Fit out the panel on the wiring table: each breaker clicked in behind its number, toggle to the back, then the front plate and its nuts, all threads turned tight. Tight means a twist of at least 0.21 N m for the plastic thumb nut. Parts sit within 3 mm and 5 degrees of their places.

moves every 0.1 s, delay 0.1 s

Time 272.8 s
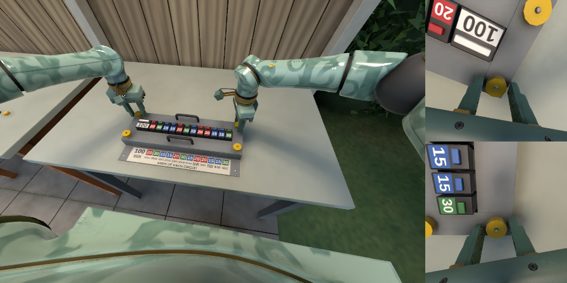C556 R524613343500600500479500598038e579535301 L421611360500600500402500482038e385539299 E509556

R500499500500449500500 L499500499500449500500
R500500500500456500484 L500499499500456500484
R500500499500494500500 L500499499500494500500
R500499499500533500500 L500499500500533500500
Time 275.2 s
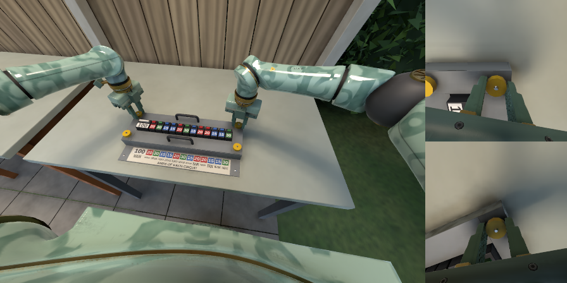C556 R524613344500600500594500465028e580542300 L422611360501600500538500592028e385546298 E509556

R500499498500525500500 L499498501501523500500
R500499498500525500500 L499498501501523500500
R499499498500525501500 L499498501501523500500
R499499498500525501500 L499498501501523500500
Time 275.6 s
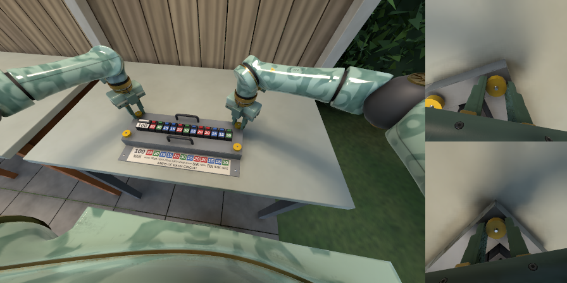C556 R524613344501600500574500433028e580543300 L421611360500600499568500574028e385547297 E509556

R499499498500524501500 L499498501501523500500e499498499
R499499498500525501500 L499498501500523500500
R499499498500525501500 L499498501500523500500
R499499498500525501500 L499498501501523499500
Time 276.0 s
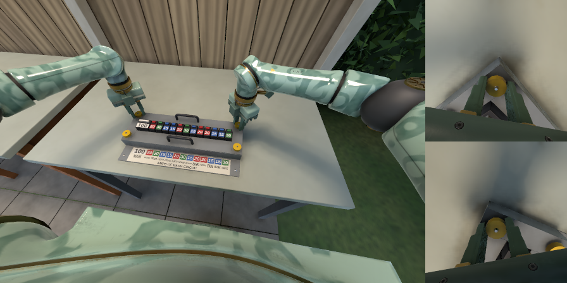C556 R524613344501600500545500411028e580545300 L421611360500600499589501545028e385547298 E509556

R499499498500526501500 L499498501501523499500
R499499498500525500500 L499498501501522500500
R500499499500494500500 L500499499500495500500
hold
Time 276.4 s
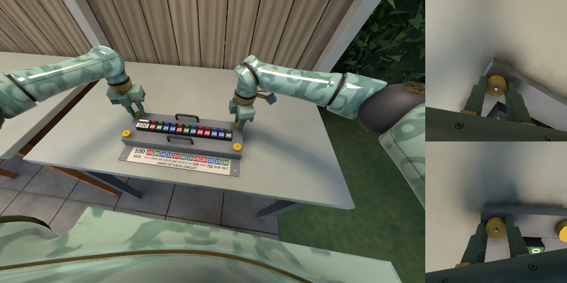C556 R524613344501600500516500401028e581547300 L421611360500600499598500518028e385548297 E509556

hold
hold
hold
L500499500500510500500
L500499500500520500500
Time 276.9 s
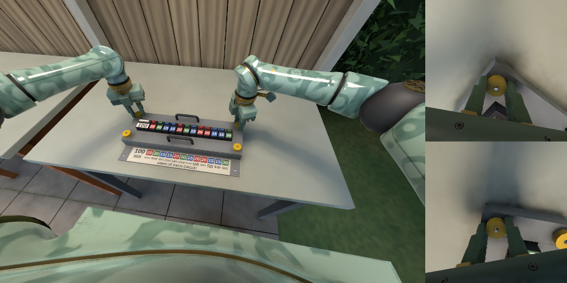C556 R524613344500600500528500404027e581546300 L421611360500600499596500529028e385548297 E509556

L500499499500524500500
L500499499500496500500
hold
hold
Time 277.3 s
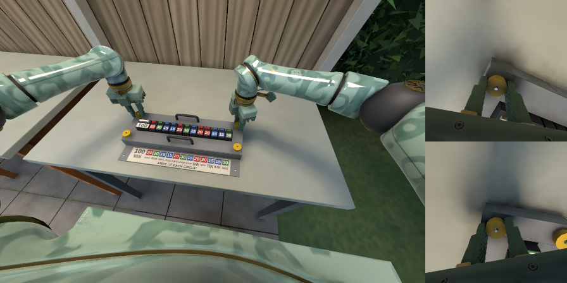C557 R524613344500600500528500404027e581546300 L421611360500600499599500515027e385549297 E509556

hold
hold
R500499499500504500500 L500499500500503500500
R500499499500508500500 L500499500500507500500
R500499499500511500500 L500499500500510500500
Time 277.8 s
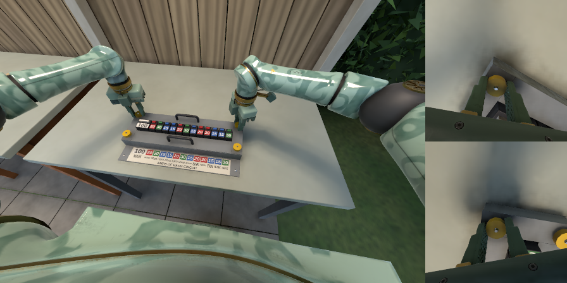C556 R524613344500600500526500403027e581546300 L421611360500600499599500517027e385549297 E509556

R500499499500510500500 L500499499500511500500
R500499499500507500500
hold
hold
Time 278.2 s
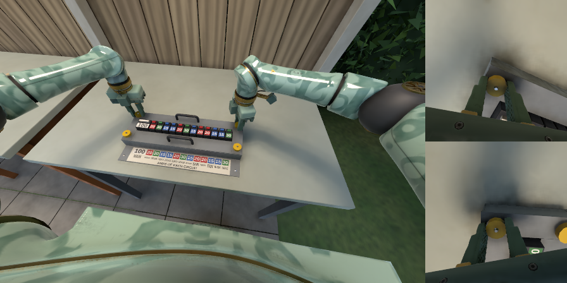C557 R525613344501600500516500401027e581547300 L421611360500600499600500507027e385549297 E509556

hold
L500499500500502500500
R500499499500502500524 L500499500500502500524
hold
hold
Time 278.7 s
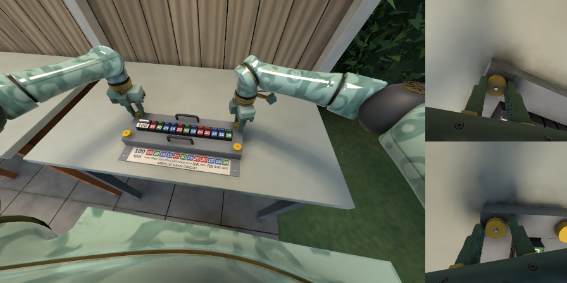C556 R524613344501600500515500401050e581547300 L421611360500600499600500506041e385549297 E509556

R500500500
R500491500 L500491499
R500475500 L500476499
R501458497500500500505 L498460497500500500505
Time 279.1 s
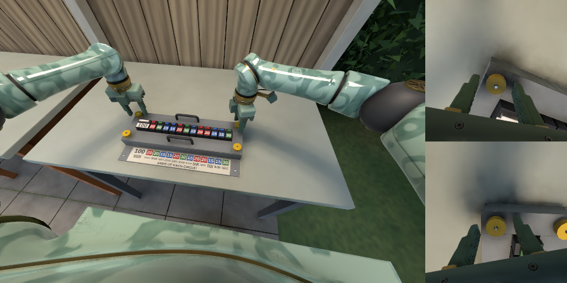C557 R524610344501600500514500401051e581546300 L421608360500600499600500505051e385548297 E509556

R503446492 L495448493
R507445482500500500506 L489447484500500500506
R511452468 L480453473
R514462461499500500504 L476464468500500500504
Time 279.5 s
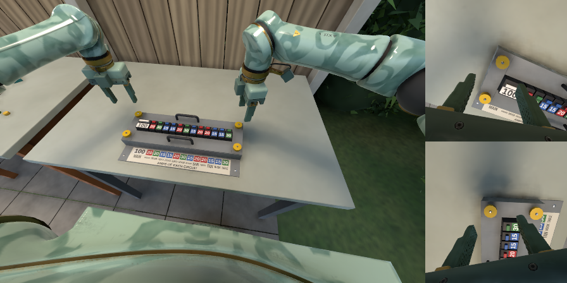C557 R527588338500600501514500401062e585534299 L418587355500600500600500505062e381540294 E509556

R514473462 L477475469
R510485472 L483485478
R505495487 L492494489
hold
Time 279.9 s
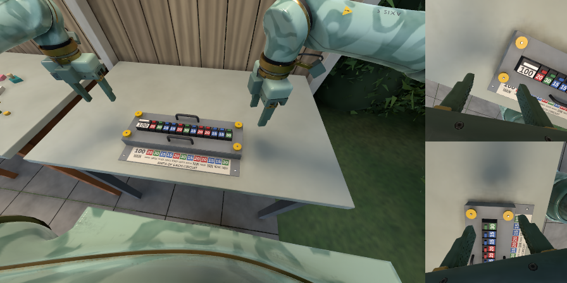C556 R532578325500600501514501401066e596527294 L409578344500600500600500505066e373536283 E509556

R500500500
hold
hold
hold
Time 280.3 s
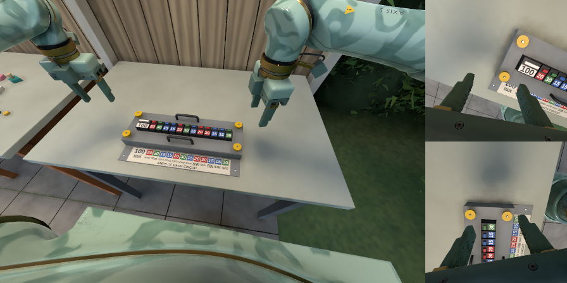C556 R532578325501600500514500401066e596527293 L409578344500600500600500505066e372536282 E509556

hold
hold
hold
hold
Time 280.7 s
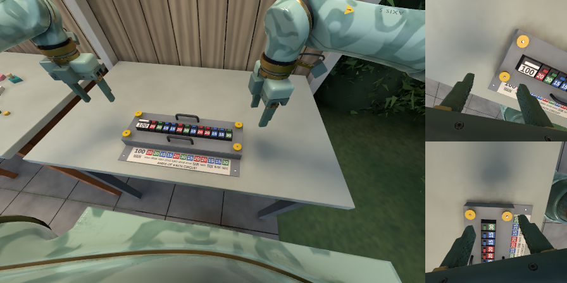C556 R532578325501600500514500401066e596527293 L409578344500600500600500505066e372536282 E509556

hold
hold
hold
hold
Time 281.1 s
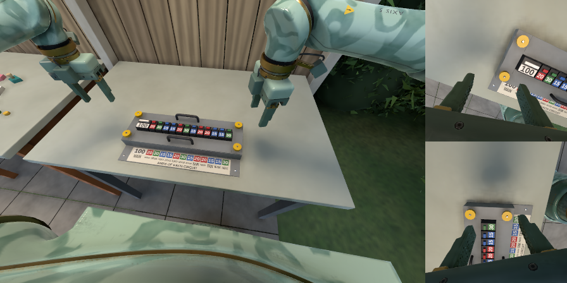C556 R532578325501600500514500401066e596527293 L409578344500600500600500505066e372536282 E509556

done
